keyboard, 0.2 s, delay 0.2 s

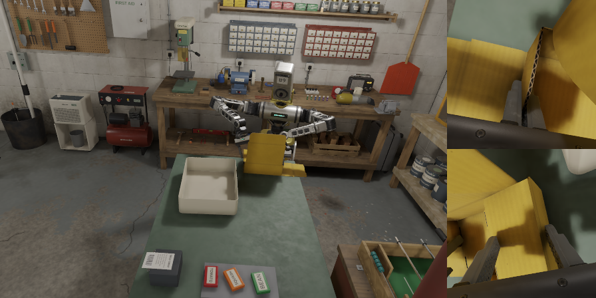R 200 980 1619, 28 86 -43, -94 34 7, 63. L 416 1048 1585, -3 88 -47, -100 0 7, 3. Base. Camera 1926, 2 50 86, 100 -5 0

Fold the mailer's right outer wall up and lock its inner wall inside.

R> f10 j1 x1
